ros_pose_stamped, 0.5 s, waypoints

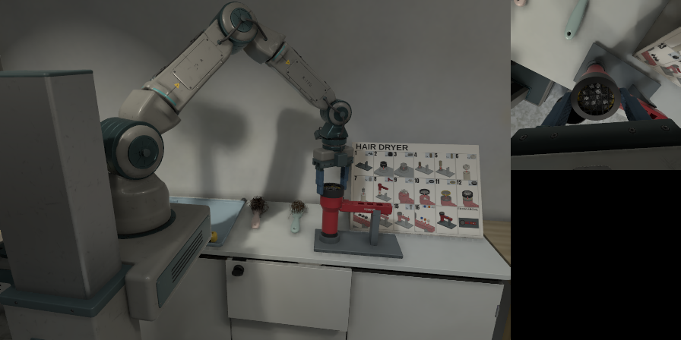R 443 -408 181, 0 0 -100, 60 -80 0, 72. Base. Camera -568 -400 557, 93 20 -31, 21 -98 -2
pose: {position: {x: 0.4433, y: -0.4083, z: 0.1814}, orientation: {x: 0.949, y: 0.315, z: 0.001, w: 0.001}}
gripper: {position: 0.0722}
base: {forward: 0.0000, left: 0.0000, turn_left: 0.000}

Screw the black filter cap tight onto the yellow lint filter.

pose: {position: {x: 0.4427, y: -0.4097, z: 0.1800}, orientation: {x: 0.988, y: -0.157, z: 0.003, w: -0.001}}
gripper: {position: 0.0662}
